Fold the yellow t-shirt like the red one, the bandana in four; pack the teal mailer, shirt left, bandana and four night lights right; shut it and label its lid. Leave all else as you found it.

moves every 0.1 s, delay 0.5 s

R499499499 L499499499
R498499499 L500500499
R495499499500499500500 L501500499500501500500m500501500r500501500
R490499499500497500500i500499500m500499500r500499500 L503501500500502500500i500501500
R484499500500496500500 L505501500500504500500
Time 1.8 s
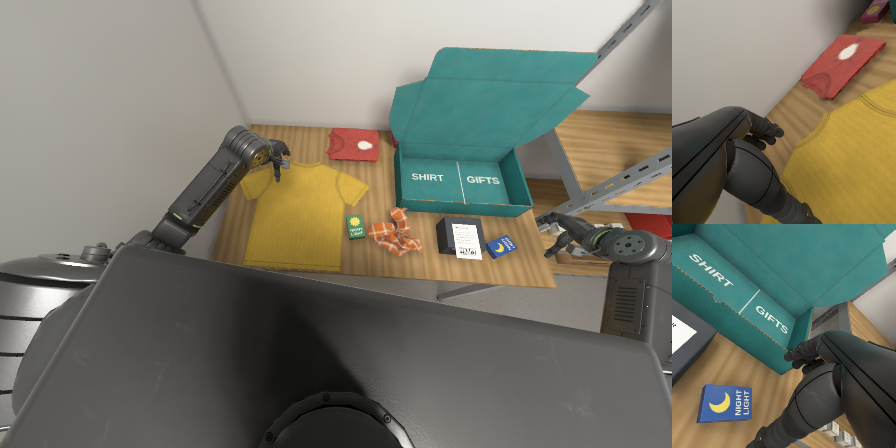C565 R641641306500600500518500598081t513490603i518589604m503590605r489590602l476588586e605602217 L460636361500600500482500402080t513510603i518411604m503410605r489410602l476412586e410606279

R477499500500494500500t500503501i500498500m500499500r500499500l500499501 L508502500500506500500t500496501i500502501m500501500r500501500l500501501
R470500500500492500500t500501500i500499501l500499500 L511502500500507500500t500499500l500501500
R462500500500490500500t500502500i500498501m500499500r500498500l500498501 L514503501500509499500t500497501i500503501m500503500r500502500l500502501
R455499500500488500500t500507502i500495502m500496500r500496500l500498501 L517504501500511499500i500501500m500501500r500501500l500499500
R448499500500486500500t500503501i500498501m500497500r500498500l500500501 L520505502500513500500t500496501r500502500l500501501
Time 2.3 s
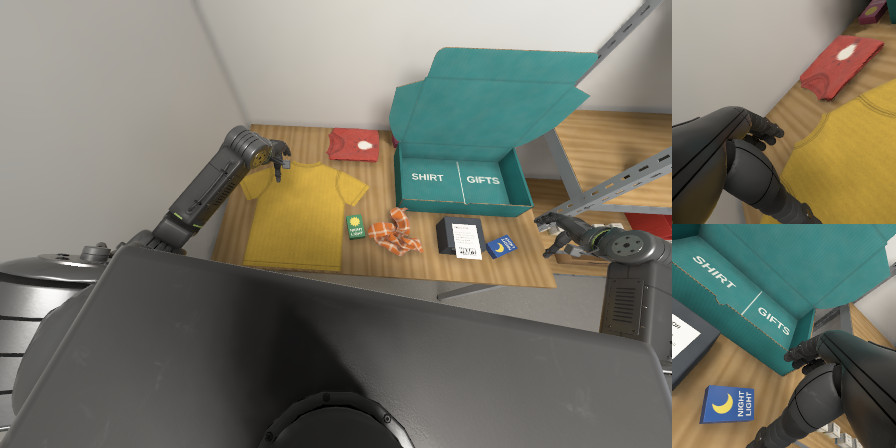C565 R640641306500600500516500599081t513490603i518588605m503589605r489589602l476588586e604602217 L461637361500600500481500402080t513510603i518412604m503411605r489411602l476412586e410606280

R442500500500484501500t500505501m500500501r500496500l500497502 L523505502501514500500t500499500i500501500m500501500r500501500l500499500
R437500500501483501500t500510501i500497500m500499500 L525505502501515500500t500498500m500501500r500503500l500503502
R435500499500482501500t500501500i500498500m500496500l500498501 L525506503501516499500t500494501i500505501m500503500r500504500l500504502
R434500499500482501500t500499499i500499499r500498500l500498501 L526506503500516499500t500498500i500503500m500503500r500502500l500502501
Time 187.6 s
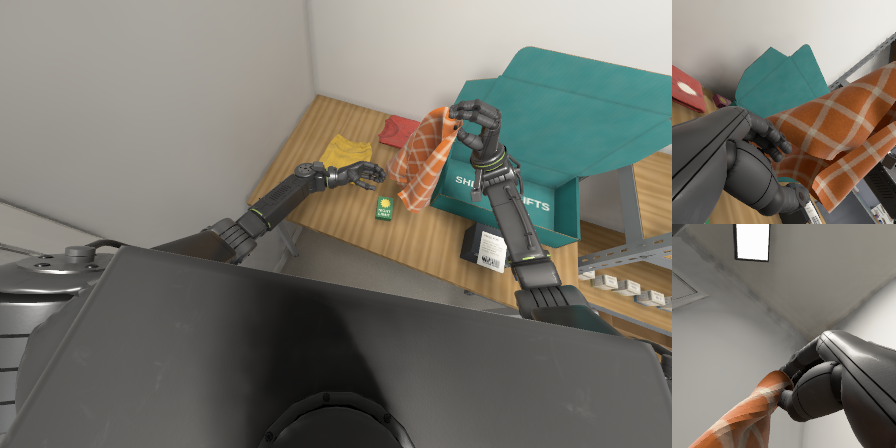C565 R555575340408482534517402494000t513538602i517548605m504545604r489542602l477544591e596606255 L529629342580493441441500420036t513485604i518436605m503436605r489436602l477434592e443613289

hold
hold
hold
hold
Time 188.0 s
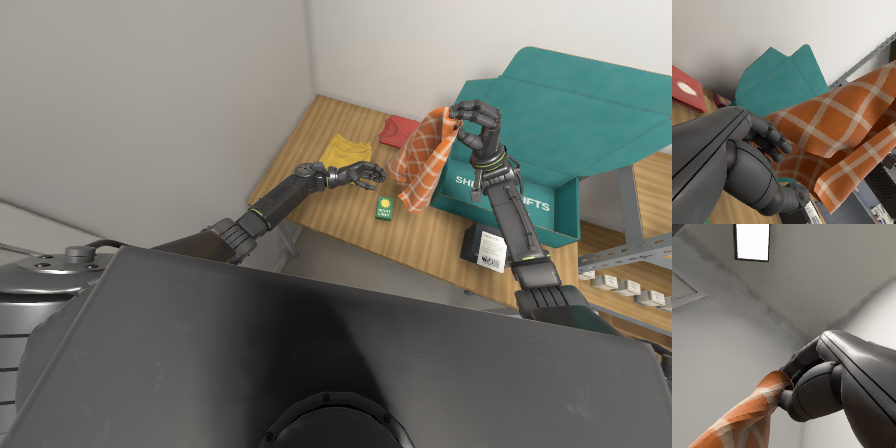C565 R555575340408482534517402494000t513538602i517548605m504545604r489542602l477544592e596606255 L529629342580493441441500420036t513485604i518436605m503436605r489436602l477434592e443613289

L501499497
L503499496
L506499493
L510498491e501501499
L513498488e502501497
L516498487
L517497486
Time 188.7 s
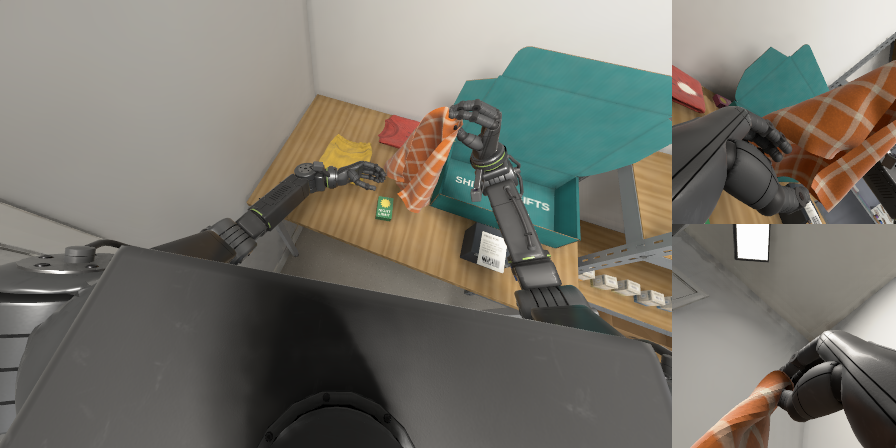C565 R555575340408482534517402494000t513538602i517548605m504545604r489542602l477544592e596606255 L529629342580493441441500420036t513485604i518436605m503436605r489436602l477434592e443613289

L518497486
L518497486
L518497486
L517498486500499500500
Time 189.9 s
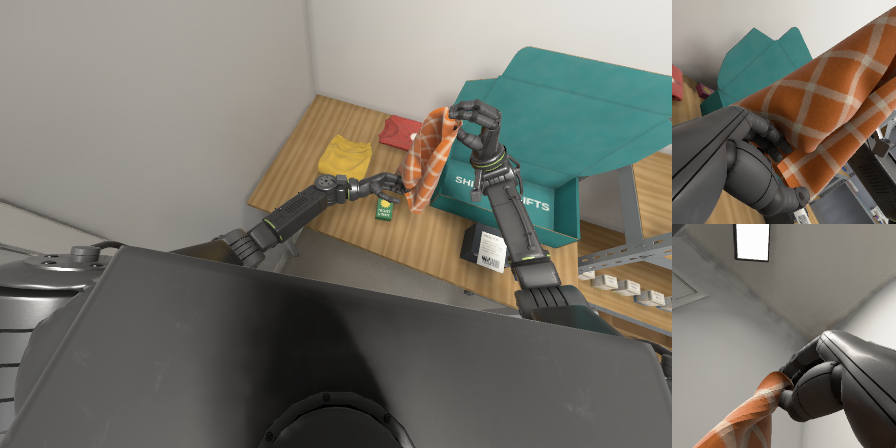C565 R555575340408482534517402494000t513538602i517548605m504545604r489542602l477544591e596606255 L545628331581493441441500419036t513485604i518436605m503436605r489436602l477434592e447616284

hold
hold
hold
hold
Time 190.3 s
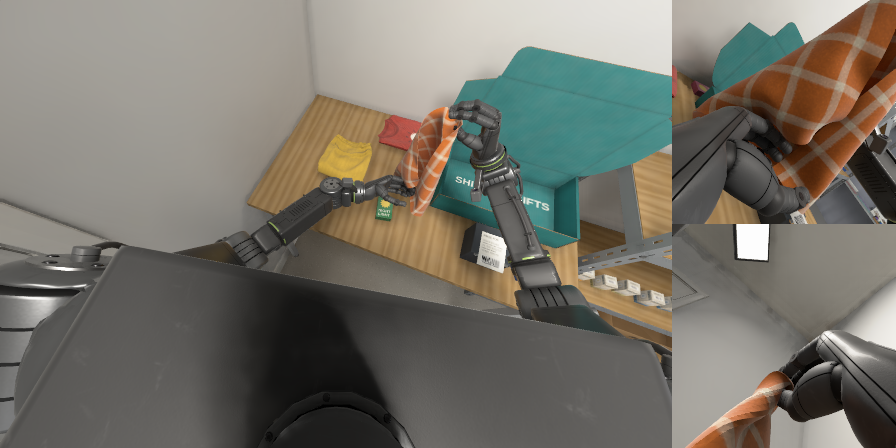C565 R555575340408482534517402494000t513538602i517548605m504545604r489542602l477544592e596606255 L548628329581493441441500419036t513485604i518436605m503436605r489436602l477434592e449616283

L498500500
hold
hold
L499499499
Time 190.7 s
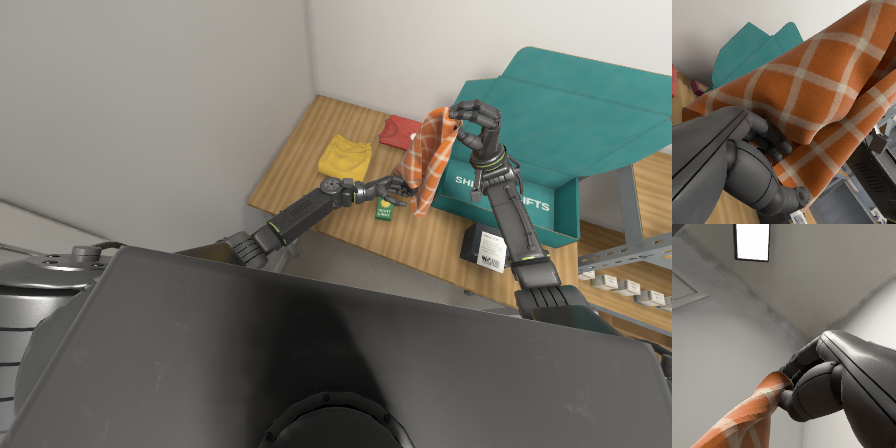C565 R555575340408482534517402494000t513538602i517548605m504545604r489542602l477544591e596606255 L548628329581493441441500419036t513485604i518436605m503436605r489436602l477434592e449616283

hold
hold
hold
hold
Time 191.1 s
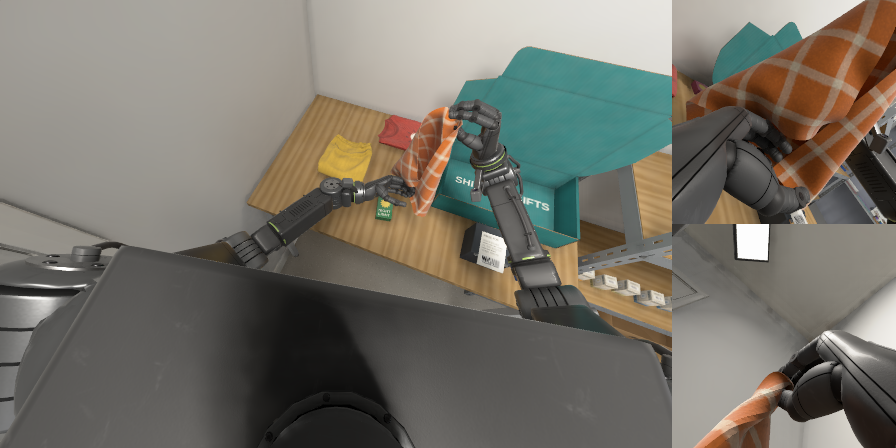C565 R555575340408482534517402494000t513538602i517548605m504545604r489542602l477544591e596606255 L548628329581493441441500419036t513485604i518436605m503436605r489436602l477434592e449616283

hold
hold
hold
hold
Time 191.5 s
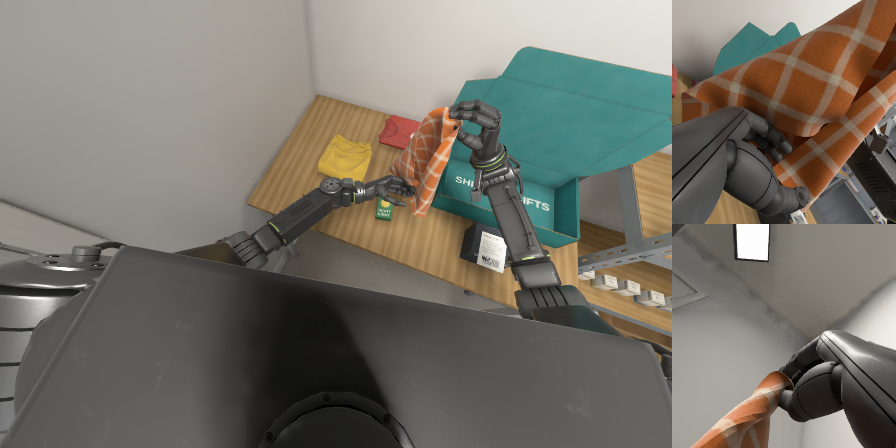C565 R555575340408482534517402494000t513538602i517548605m504545604r489542602l477544592e596606255 L548628329581493441441500419036t513485604i518436605m503436605r489436602l477434592e449616283

hold
hold
L499499499499500499500
L500500499498500497500t500501500i500499500m500499500r500499500l500499500
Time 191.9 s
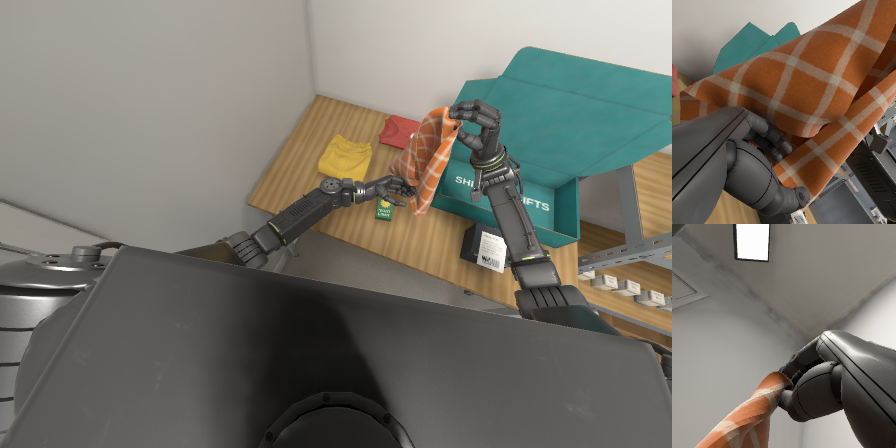C565 R555575340408482534517402494000t513538602i517548605m504545604r489542602l477544592e596606255 L548628329581493441441500419036t513485604i518436605m503436605r489436602l477434592e449616283

L500500499496500495500
L501501499495500492500i500499500m500499500r500498500l500499500
L501501500494500491500t500501500
L501502500493500490500t500501500i500499500m500499500l500499500
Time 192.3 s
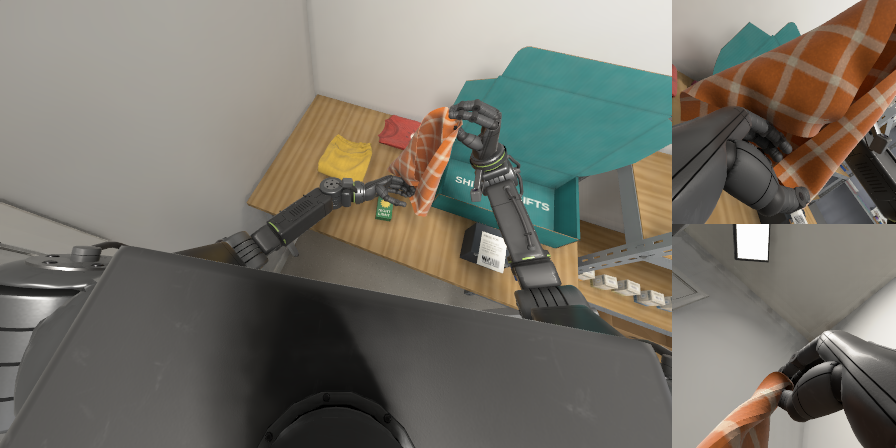C565 R555575340408482534517402494000t513538602i517548605m504545604r489542602l477544592e596606255 L548628329581493441441500419036t513485604i518436605m503436605r489436602l477434592e449616283

L501501500493500490500t500501500
L501502500493500490500t500502500i500499500m500499500r500499500l500498500
L502502500493500490500i500499500
L502502500493500490500t500501500
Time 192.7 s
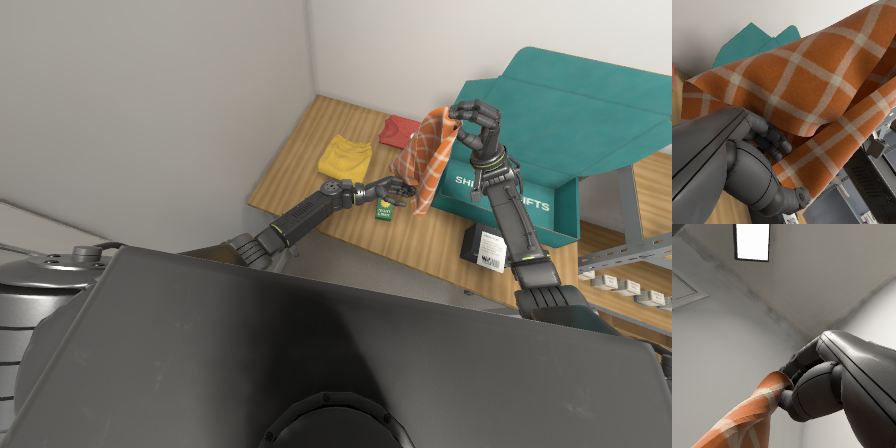C565 R555575340408482534517402494000t513538602i517548605m504545604r489542602l477544592e596606255 L548628329580485442441500419038t513486604i518435605m503435605r489435602l477433592e451617282

L501501499494500492500e512496505
L500500499496500495500
L499499499498500497500
hold
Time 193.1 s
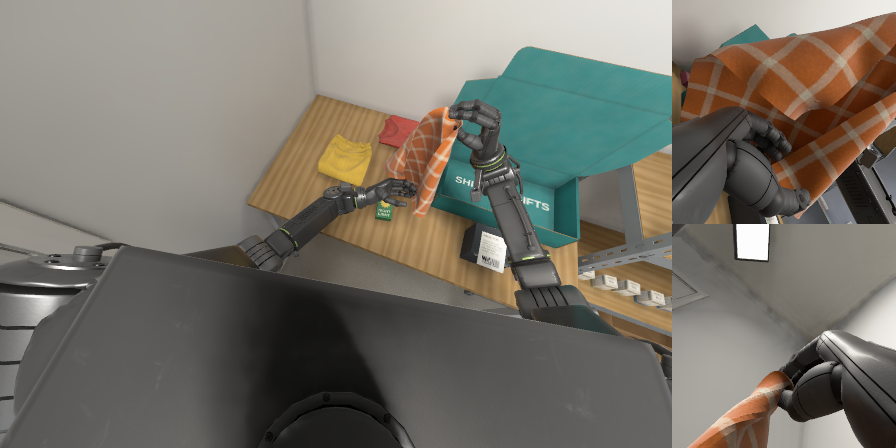C565 R555575340408482534517402494000t513538602i517548605m504545604r489542602l477544592e596606255 L549628329577472443441500419040t513487604i518434605m503434605r489434602l476432592e457617281

R498499499 L499499499
hold
hold
hold
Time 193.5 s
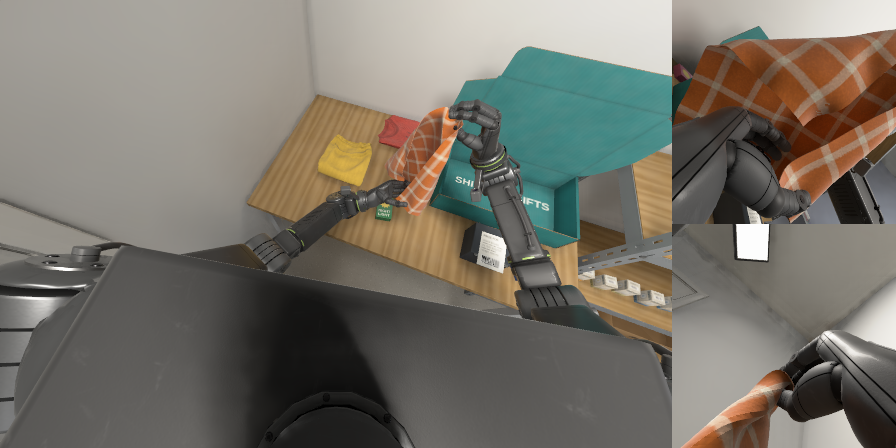C565 R555575340408482534517402494000t513538602i517548605m504545604r489542602l477544592e596606255 L549629330575462445441500419041t513488604i518434605m503434605r489433602l476431592e461616281

hold
hold
hold
hold
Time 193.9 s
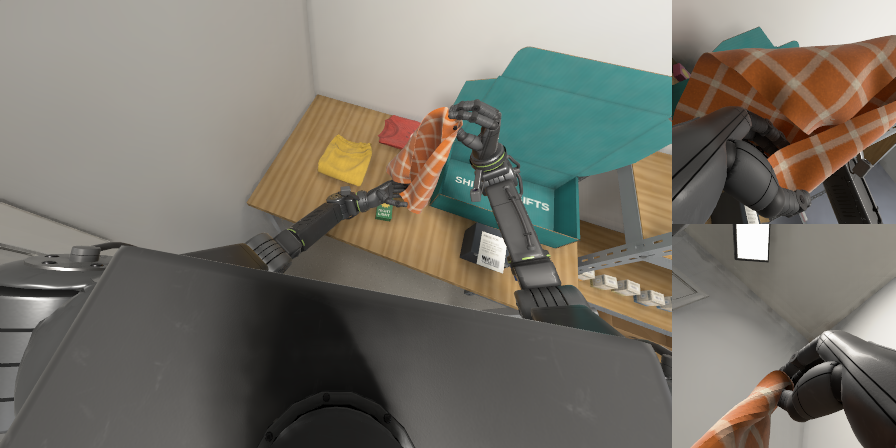C565 R555575340408482534517402494000t513538602i517548605m504545604r489542602l477544592e596606255 L549629330574461446441500419041t513488604i518434605m503434605r489433602l476431592e462616282

hold
hold
hold
hold
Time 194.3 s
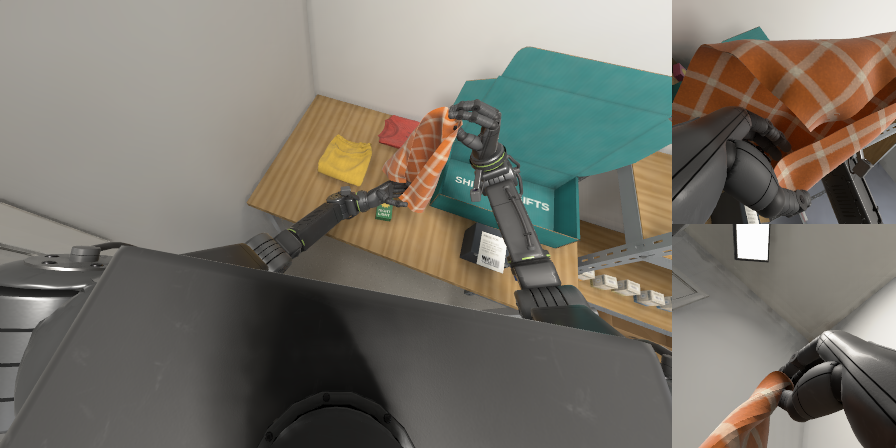C565 R555575340408482534517402494000t513538602i517548605m504545604r489542602l477544592e596606255 L549629330574461446441500419041t513488604i518434605m503434605r489433602l476431592e462616282

hold
hold
hold
hold
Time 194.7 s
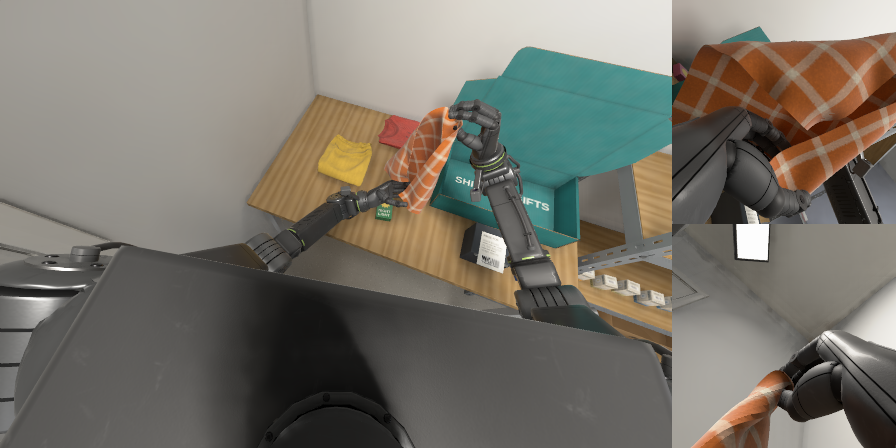C565 R555575340408482534517402494000t513538602i517548605m504545604r489542602l477544592e596606255 L549629330574461446441500419041t513488604i518434605m503434605r489433602l476431592e462616282

hold
hold
hold
hold
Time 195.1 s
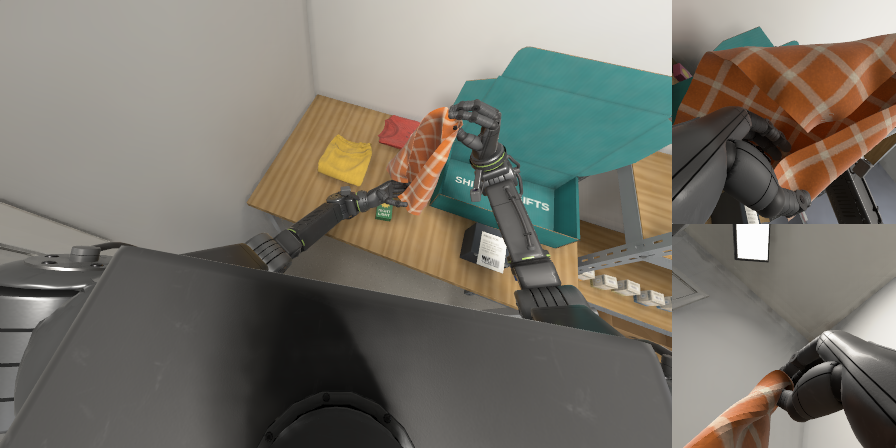C565 R555575340408482534517402494000t513538602i517548605m504545604r489542602l477544592e596606255 L549629330574461446441500419041t513488604i518434605m503434605r489433602l476431592e462616282

hold
hold
hold
hold
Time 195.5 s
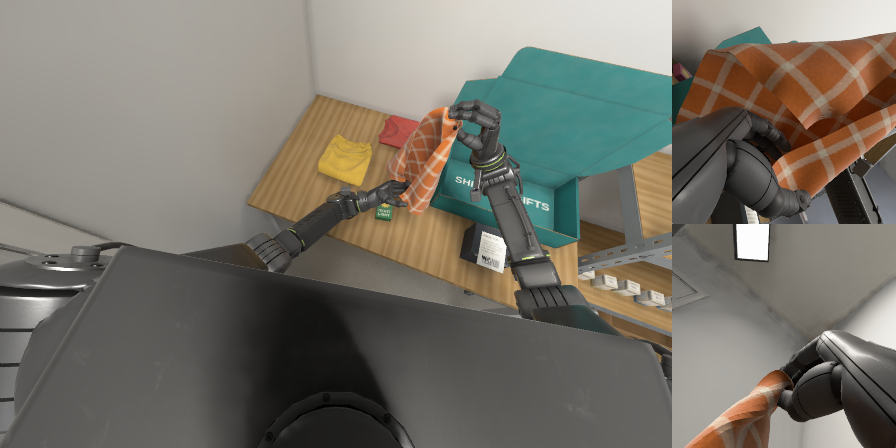C565 R555575340408482534517402494000t513538602i517548605m504545604r489542602l477544592e596606255 L549629330574461446441500419041t513488604i518434605m503434605r489433602l476431592e462616282

hold
hold
hold
hold
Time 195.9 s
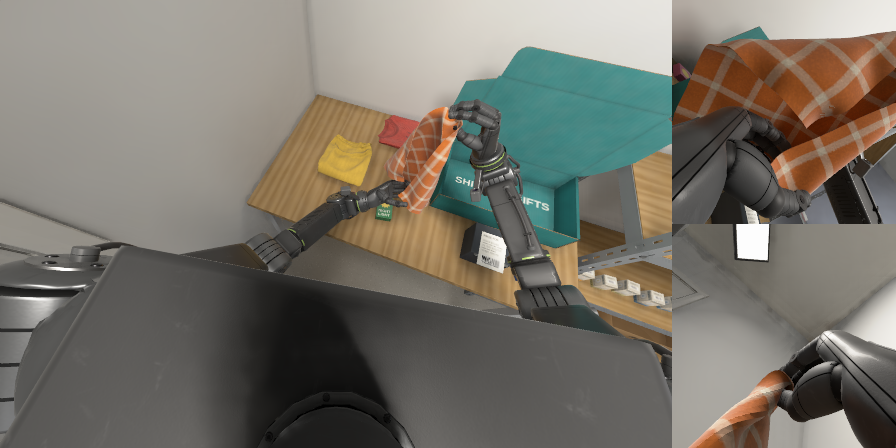C565 R555575340408482534517402494000t513538602i517548605m504545604r489542602l477544591e596606255 L549629330574461446441500419041t513488604i518434605m503434605r489433602l476431592e462616282

hold
hold
hold
hold
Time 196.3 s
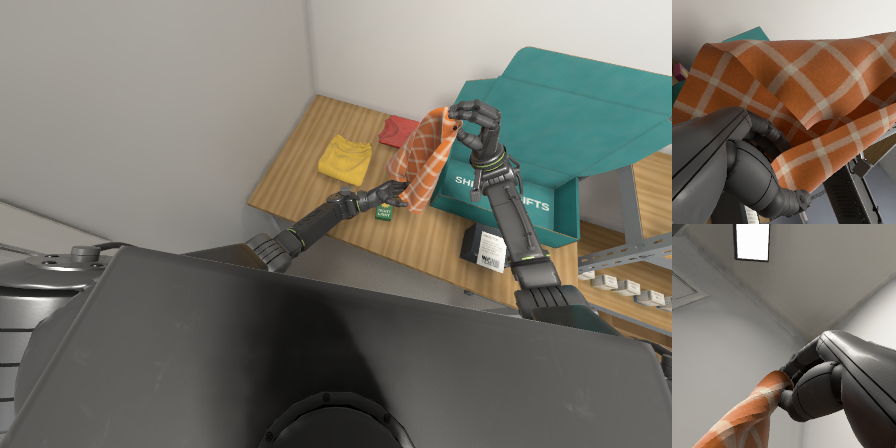C565 R555575340408482534517402494000t513538602i517548605m504545604r489542602l477544591e596606255 L549629330574461446441500419041t513488604i518434605m503434605r489433602l476431592e462616282

hold
hold
hold
hold
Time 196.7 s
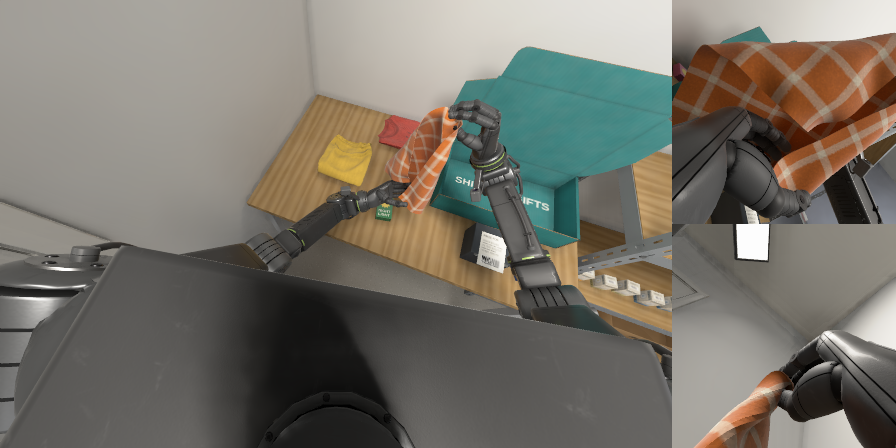C565 R555575340408482534517402494000t513538602i517548605m504545604r489542602l477544591e596606255 L549629330574461446441500419041t513488604i518434605m503434605r489433602l476431592e462616282

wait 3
L498499499500501500500t500499500i500501500m500501500r500502500l500502500
L498499499501501501500t500494500i500503500m500502500r500504500l500505500
L498499499501502501500t500498500i500502500m500503500r500503500l500501500
Lt500498500m500501500r500505500l500505500
L498498498t500491498i500505499m500503499
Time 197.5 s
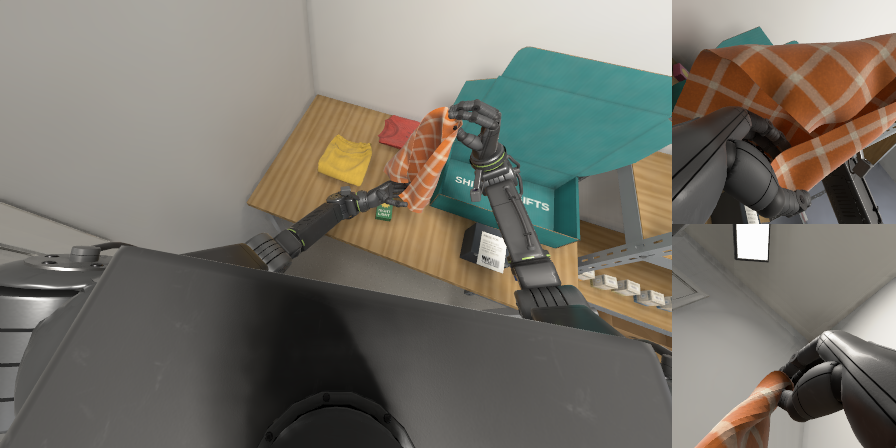C565 R555575340408482534517402494000t513538602i517548605m504545604r489542602l477544592e596606255 L549629330574461446441500419041t513488604i518434605m503434605r489433602l476431592e462616282

L498498498501501501500t500496500i500505500m500505500r500505500
Lt500497500i500504500l501503500
L498499498501502501500t500498501i500504500m500505500r500504500l501505500
Li500504500m500505500
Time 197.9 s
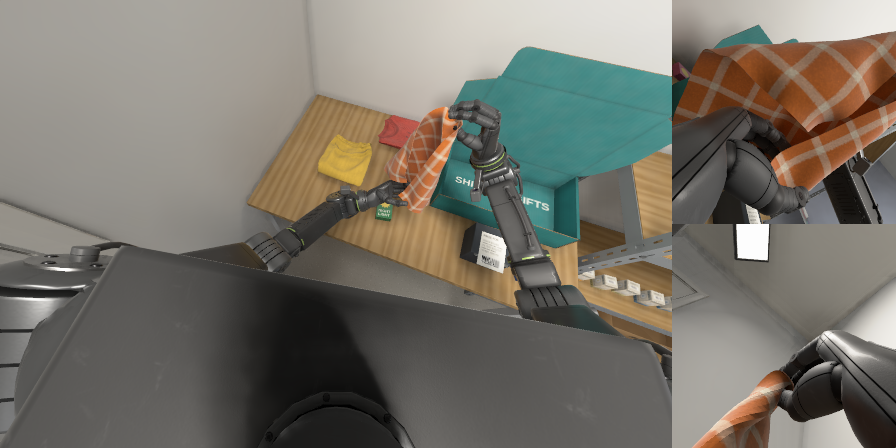C565 R555575340408482534517402494000t513538602i517548605m504545604r489542602l477544591e596606255 L549629330574462444440500420036t513485604i518436605m503436605r489437602l476434592e462616282

L498499499t500497500i500504500m500505500r500504500l500505500
L498499499501501501500t500496500i500504500m500504500
L498498498501501501500t500496499i500501499m500501499r500504500l500504500
L498498498501502501500t501490497i500504499m500502499
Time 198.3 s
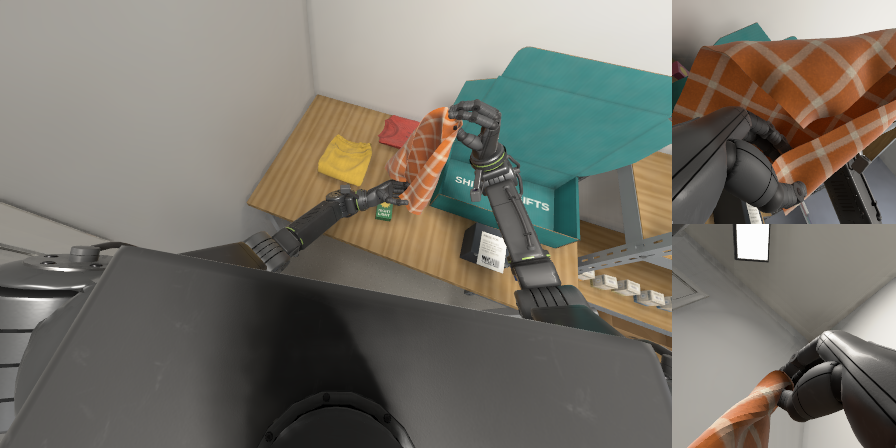C565 R555575340408482534517402494000t513538602i517548605m504545604r489542602l477544592e596606255 L549628329573463443439500421026t513480604i518441605m503441605r489442602l477439592e461616282

Lt500497500i500503500m500505500r500505500l500504500
Li500502501m500504501
L498499498501501501500t499501502i500502501m500504501r500505500l500505500
Lt499498501i500504500m500505500r500506500l500506500
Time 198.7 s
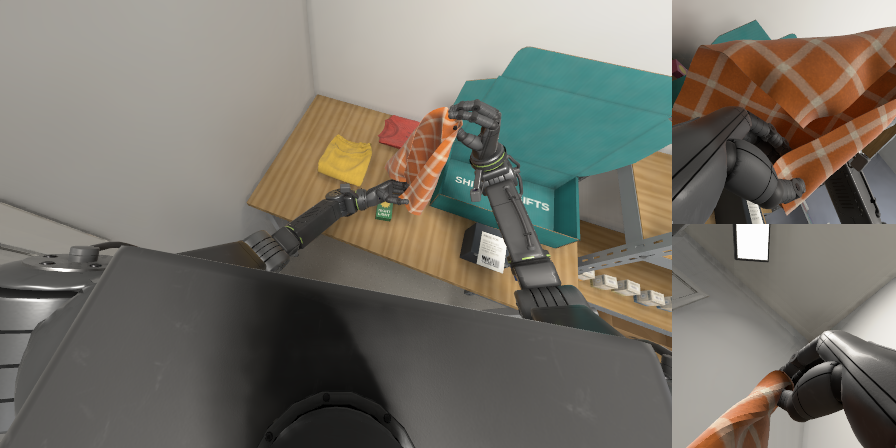C565 R555575340408482534517402494000t513538602i517548605m504545604r489542602l477544592e596606255 L549628329573464442438500422017t513476604i518446605m503447605r489446602l477445592e461616283

L498498498501502501500t500496500i500505500m500506500r501506500l500506500
Lt500494500i500505500m500506500
Lt500494500i500505500l500503500
Lt500495500i500505500m500506500r500505499l500505500
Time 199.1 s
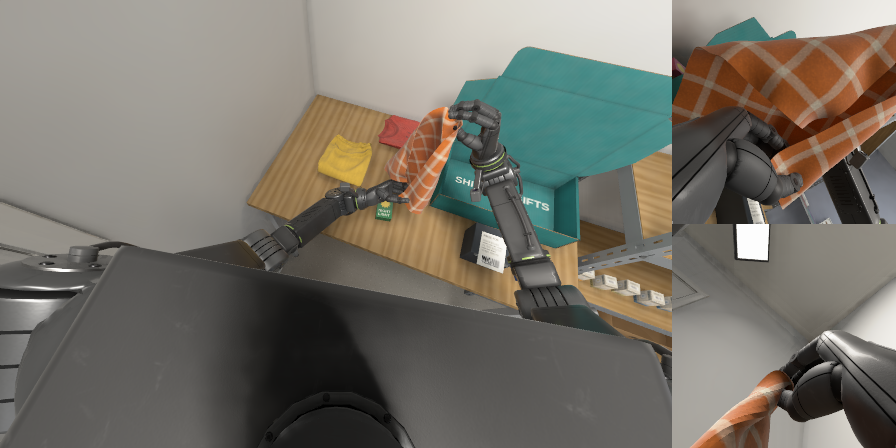C565 R555575340408482534517402494000t513538602i517548605m504545604r489542602l477544591e596606255 L548628329572465440436500423009t513472604i518448605m503450605r489451603l477449592e460615283

Lt500494499i500506499
Lt500492499i500507498
Lt501490497m501504498r500501500
Lt502481493i498509497m501507496
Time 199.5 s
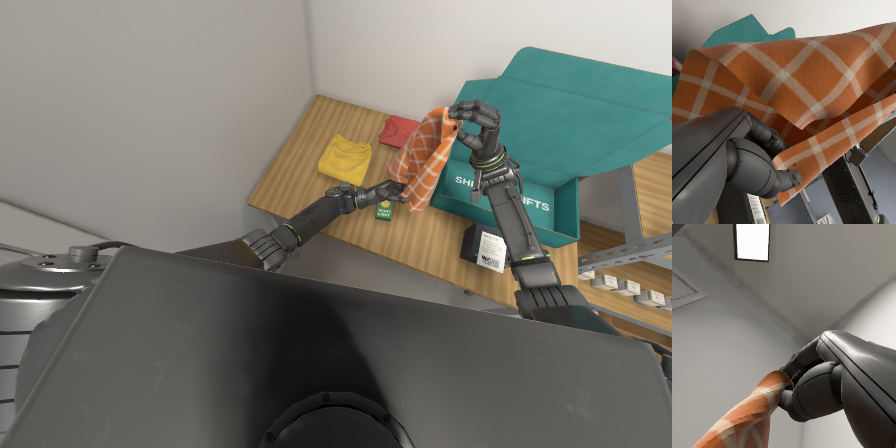C565 R555575340408482534517402494000t513538602i517548605m504545604r489542602l477544591e596606255 L548628328571466439435500424000t513467605i518454606m503457606r490458603l477456592e460615284

Lt503472489i498514494m502509495
Li498514494
Lt503473489
hold
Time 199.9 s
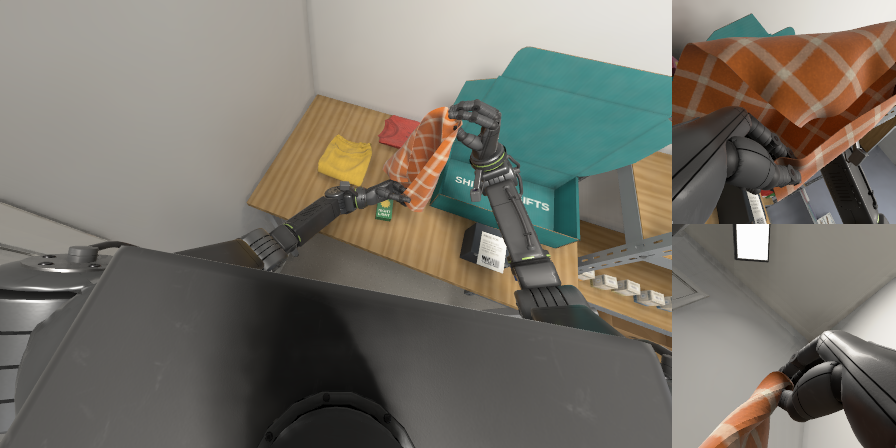C565 R555575340408482534517402494000t513538602i517548605m504545604r489542602l477544592e596606255 L548628328571466439435500424000t512467606i519457606m503459607r490462602l476460592e459615284

hold
hold
hold
hold
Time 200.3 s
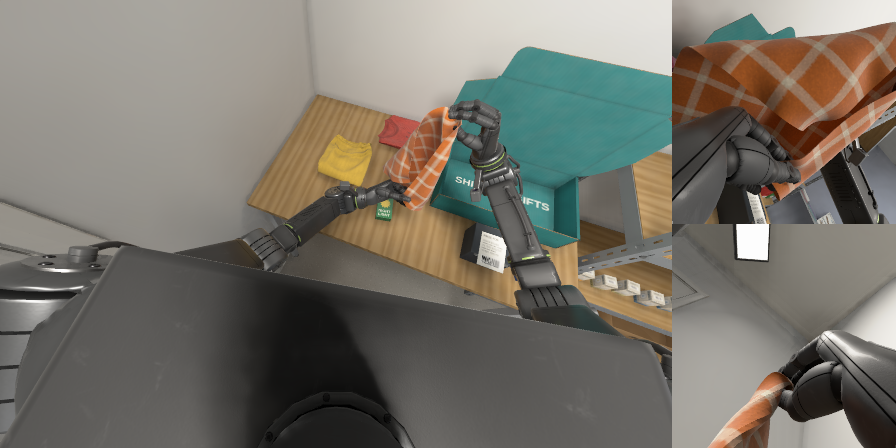C565 R555575340408482534517402494000t513538602i517548605m504545604r489542602l477544591e596606255 L548628328571466439435500424000t513466606i517458605m507459607r490462602l477460592e459615284

hold
hold
hold
hold
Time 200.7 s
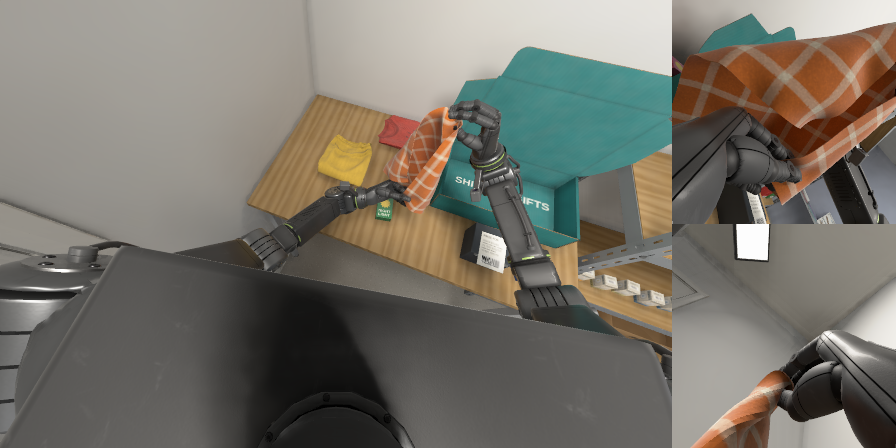C565 R555575340408482534517402494000t513538602i517548605m504545604r489542602l477544591e596606255 L548628328571466439435500424000t514466606i518458605m507459607r490462602l477460592e459615284

hold
hold
hold
hold
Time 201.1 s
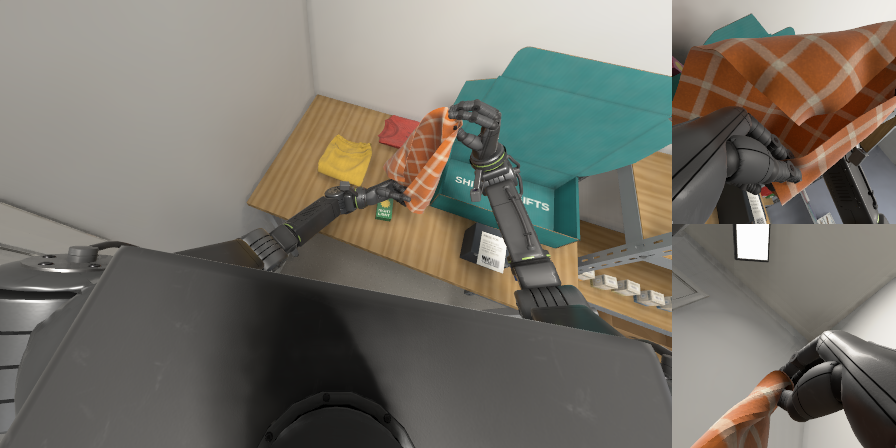C565 R555575340408482534517402494000t513538602i517548605m504545604r489542602l477544592e596606255 L548628328571466439435500424000t514466606i518458605m507459607r490462602l477460592e459615284

hold
hold
hold
hold
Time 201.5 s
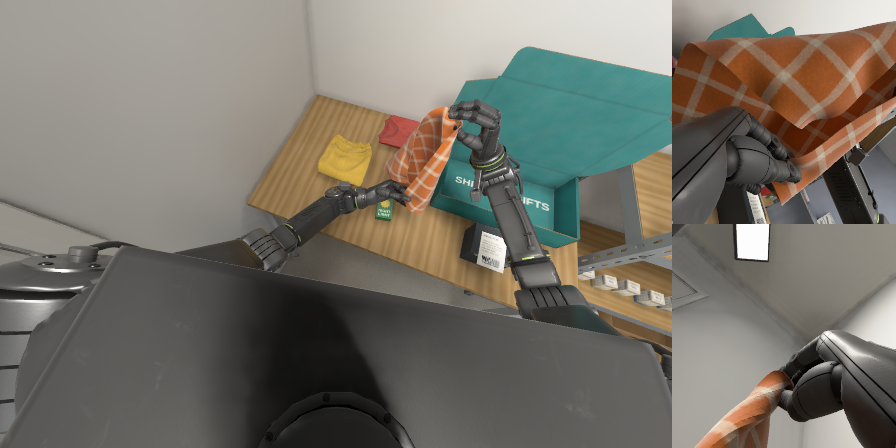C565 R555575340408482534517402494000t513538602i517548605m504545604r489542602l477544591e596606255 L548628328571466439435500424000t514466606i518458605m507459607r490462602l477460592e459615284

hold
hold
hold
hold
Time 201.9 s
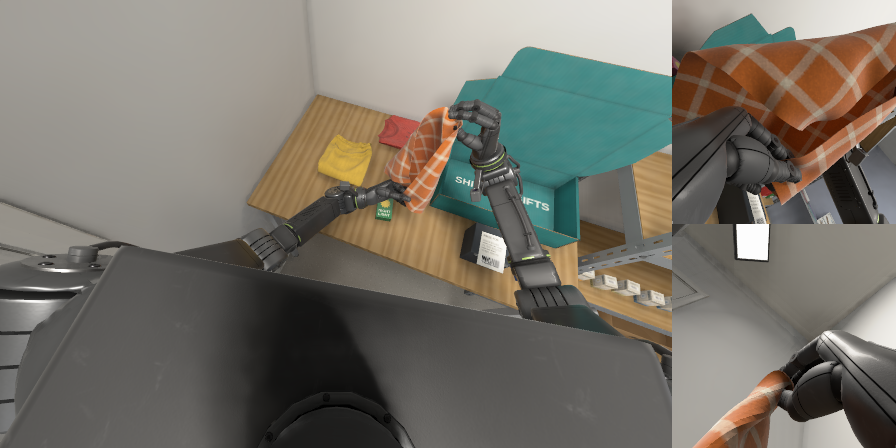C565 R555575340408482534517402494000t513538602i517548605m504545604r489542602l477544592e596606255 L548628328571466439435500424000t514466606i518458605m507459607r490462602l477460592e459615284

hold
hold
hold
hold
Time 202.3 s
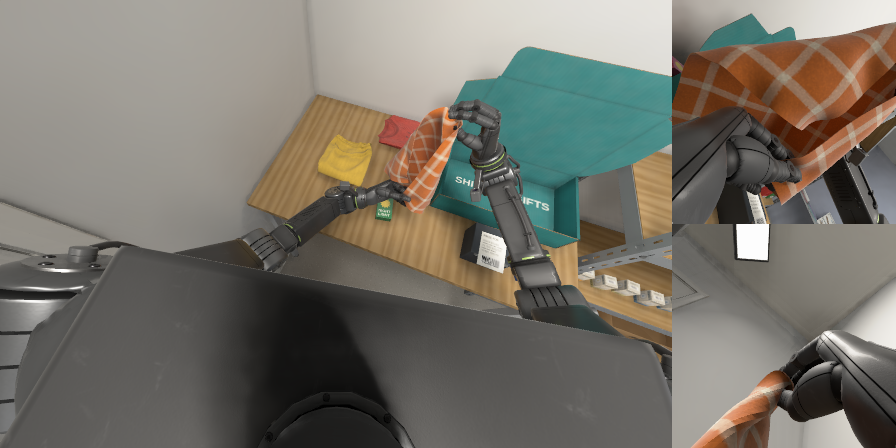C565 R555575340408482534517402494000t513538602i517548605m504545604r489542602l477544592e596606255 L548628328571466439435500424000t514466606i518458605m507459607r490462602l477460592e459615284

hold
hold
hold
hold
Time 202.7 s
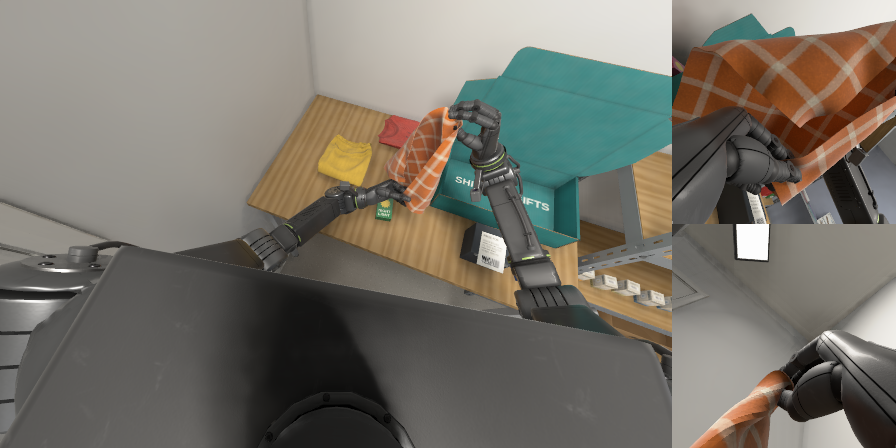C565 R555575340408482534517402494000t513538602i517548605m504545604r489542602l477544591e596606255 L548628328571466439435500424000t514466606i518458605m507459607r490462602l477460592e459615284

hold
hold
hold
hold
hold
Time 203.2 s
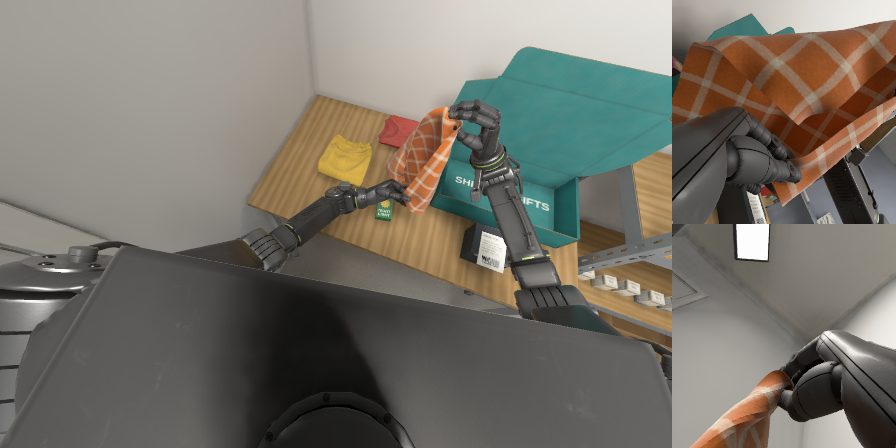C565 R555575340408482534517402494000t513538602i517548605m504545604r489542602l477544592e596606255 L548628328571466439435500424000t514466606i518458605m507459607r490462602l477460592e459615284

hold
hold
hold
hold
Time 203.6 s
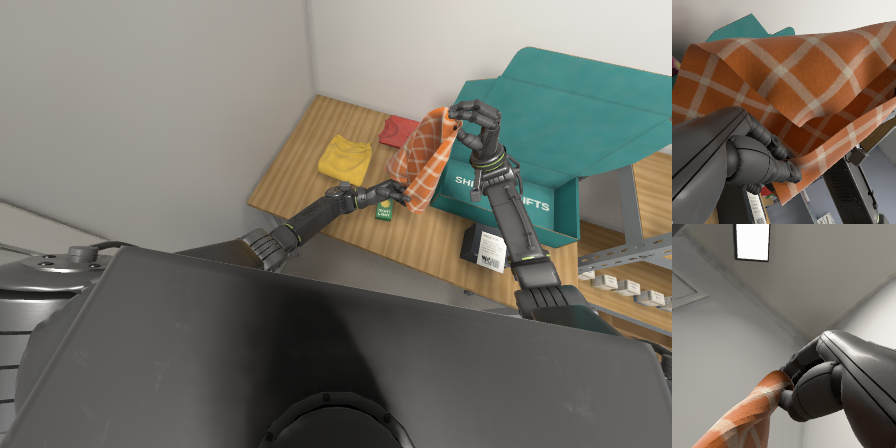C565 R555575340408482534517402494000t513538602i517548605m504545604r489542602l477544591e596606255 L548628328571466439435500424000t514466606i518458605m507459607r490462602l477460592e459615284

hold
hold
hold
L498499499
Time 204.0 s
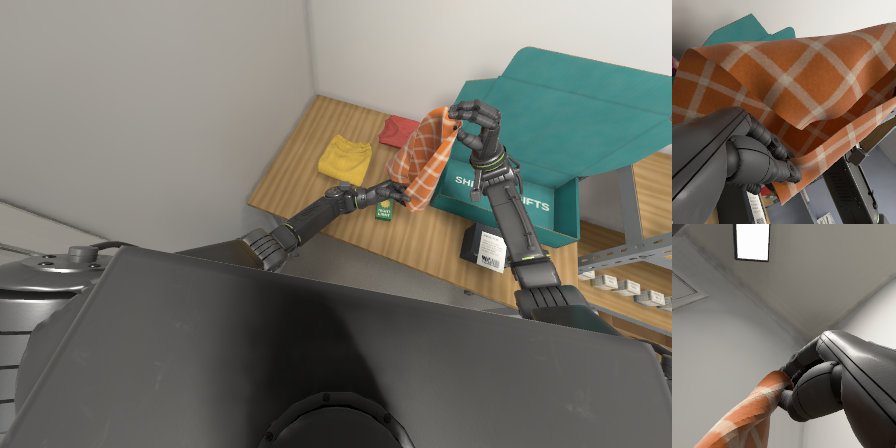C565 R555575340408482534517402494000t513538602i517548605m504545604r489542602l477544592e596606255 L548628328571466439435500424000t514466606i518458605m507459607r490462602l477460592e459615284

R499500499 L497499500501499501500
R499501498499501499500 L495498500502498502500
R499501498498502498500 L494498501504497503500
R500501497497504498500 L492498502505496505500
R500502497497504498500 L491497503507495506500
R500503497496505497500 L488497503509494508500
R500503496496506496500e503502487 L487496504510493508500
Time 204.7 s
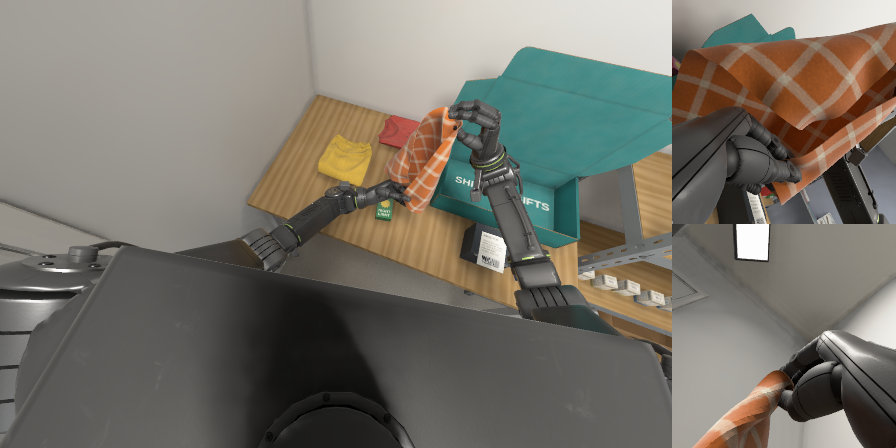C565 R555575340408482534517402494000t513538602i517548605m504545604r489542602l477544592e596606255 L548628328572466439435500424000t514466606i518458605m507459607r490462602l477460592e459615284

R501503496495507496500 L485497505512492510500
R501504496494508496500 L484496505513491511500
R501504496493509495500 L482495505514490512500e466498499
R501505496493509495500 L482495506515489513500
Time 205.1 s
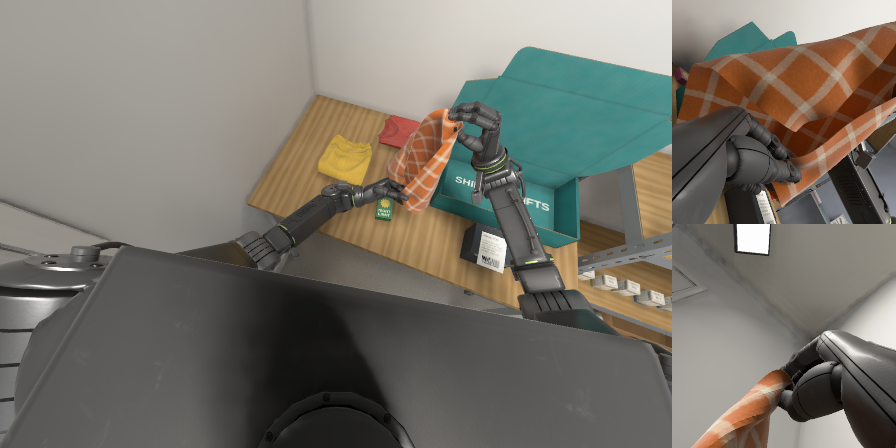C565 R555576339409485538515401496000t513538602i517548605m504545604r489542602l477544591e597606253 L546628329576473440438501421000t514466606i518458605m507459607r490462602l477460592e455616283

R501506495493509495500 L482494506516489513500
R501506495493509495500 L482494506516489513500
R500506495493509495500 L482494505516489513500
R500506496492510495500 L483494506516489514500
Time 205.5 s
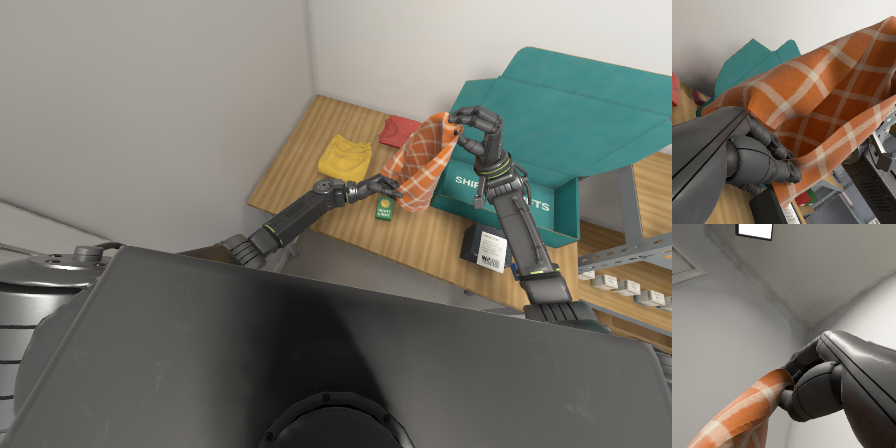C565 R556578339411492545510401501000t513538602i517548605m504545604r489542602l477544592e599607248 L542627331583490445445505417000t514466606i518458605m507459607r490462602l477460592e446617281

R500506496492510495500 L484494506515489514500
R499507496492509494500 L484493505515489513500e463471526
R499506496493509495500 L486492503515491511500e475484510
R499506497494508495500 L487492502514492510500e492504486
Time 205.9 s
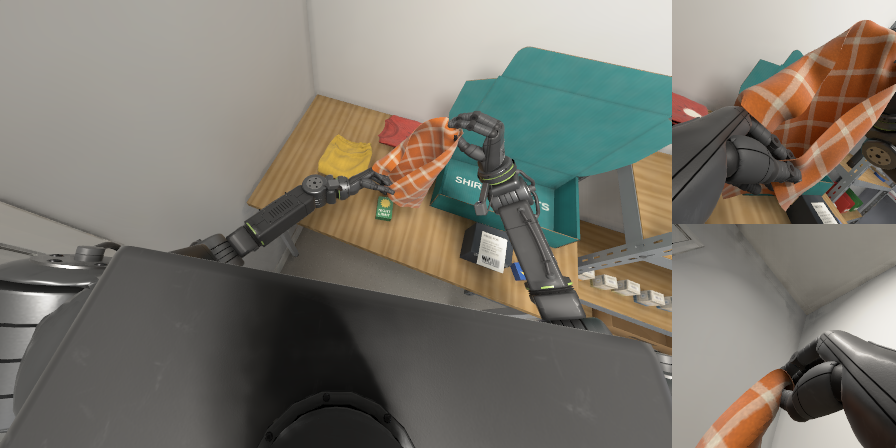C565 R557580338416501555505401509000t513538602i517548605m504545604r489542602l477544592e602606241 L537626334589512456455512412000t513466606i518458605m507459607r490462602l477460592e435615281

R499506496494508496500 L488493502513491511500e507521466
R500506496494508495500t502514494 L487494504514489512500
R500507495493509495500 L486495506515488514500
R499508496493509495500 L485495506516488514500
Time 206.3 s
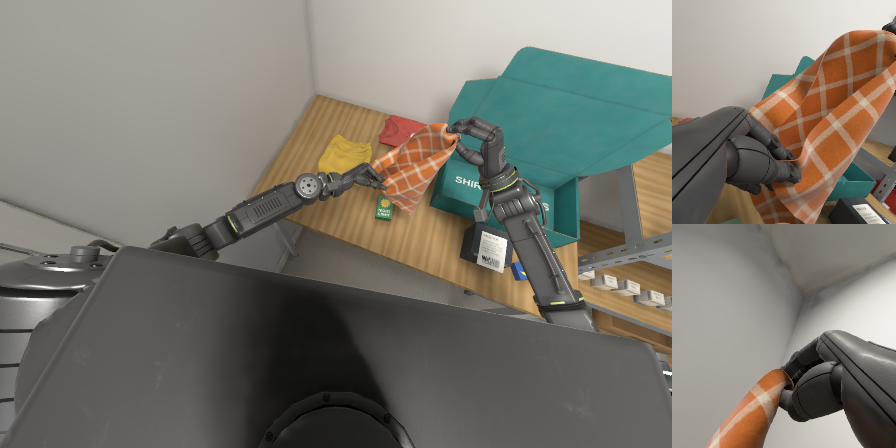C565 R557583338423511563500402518000t513538602i517548605m504545604r489542602l477544591e604605235 L531626337590534472464521409000t513466606i518458605m507459607r490462602l477460592e423609287

R498508497493509495500l500499500 L485495506516488514500
R497508497493509495500m500496498 L486495506516488514500
R497508497492510494500 L487494506516488514500
R497509497492510494500 L487494505516488515500
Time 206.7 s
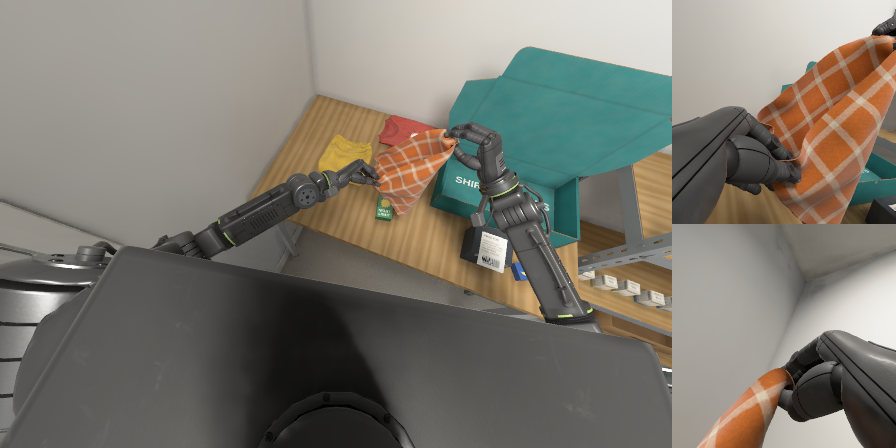C565 R558585337431520569497403525000t513538602i517548605m504545604r489542602l477544592e605604230 L527624338587548487469532410000t513466606i518458605m507459607r490462602l477460592e422612279

R497509497492510494500 L488494504516489515500
R497509497493509495500 L488494504516489515500
R497509497493509495500 L489494505516489514500
R496510497493509495500 L488494505516488514500e518505481
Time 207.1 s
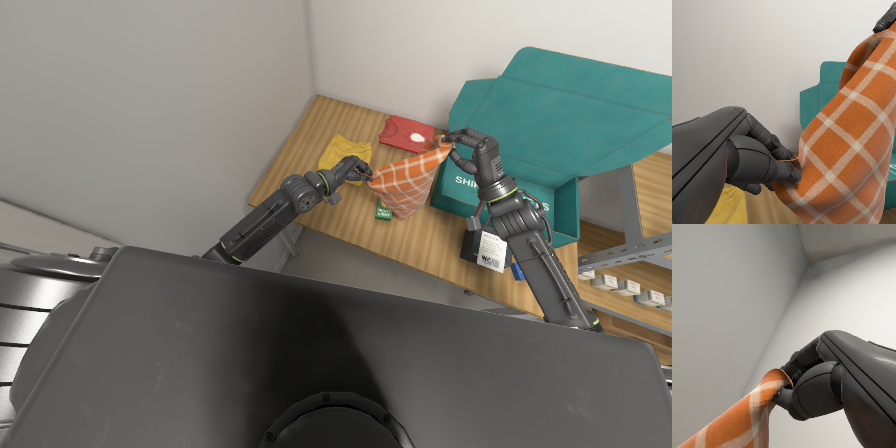C565 R558589336440530574495406534000t513538602i517548605m503545604r489542602l476543592e605603226 L522622341578562509475543413000t513466606i518458605m507459607r490462602l477460592e427618269

R495510497492510495500 L489493505515489513500e513503486
R495510497492510494500 L489493504512491511500e507502492
R495510497492510494500 L489493505509494508500e502501497
R495510498492509494500 L489493506505496504500e497500503
